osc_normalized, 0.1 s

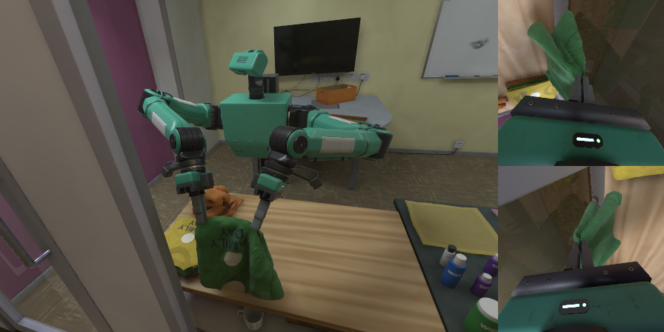R 781 39 1060, 47 28 -83, -87 -1 -50, 5. L 780 186 1071, 50 -29 -82, 85 0 52, 2. Base. Camera 1183 315 1458, -83 -28 -48, -28 96 -7

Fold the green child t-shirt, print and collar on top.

[0.000, 0.000, 0.000, 0.000, 0.000, 0.000, 1.00, 0.000, 0.000, 0.000, 0.000, 0.000, 0.000, 1.00, 0.000, 0.000, 0.000]
